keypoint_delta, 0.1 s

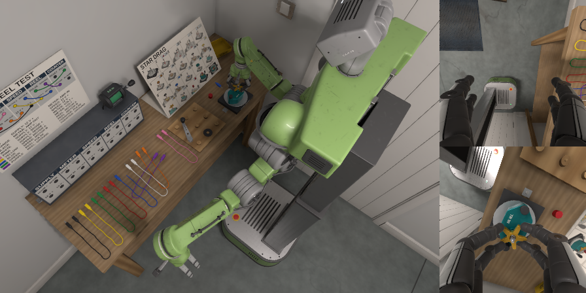R 143 1195 965, 0 100 0, -98 0 21, 26, tips 19 -21 146, 18 21 146, -18 21 147, -18 -22 146. L -95 1119 166, 0 100 1, -79 -1 62, 126, tips 18 74 147, 18 -74 147, -18 -74 147, -18 74 147. Base. Camera 1309, 4 88 47, 100 -4 0

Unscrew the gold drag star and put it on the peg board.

R496502502494500479504499521t500500500i500500500m500500500r500499500 L500500500 B500500500
